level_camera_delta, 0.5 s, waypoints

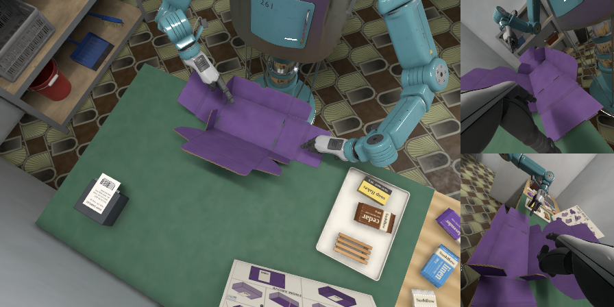R -127 840 502, -1 100 0, 60 0 -80, 0, tips 26 83 87, 27 144 96, 5 40 64. L 214 925 297, -9 100 3, 93 9 -34, 69, tips 15 12 123, 16 -101 125, 6 -44 75. Base. Camera 1847, -8 95 31, 100 8 0

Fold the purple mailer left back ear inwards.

R500500500500500500500i500500500m500499501 L526496479501500502501t500500500i500496499m500500500 B500500500
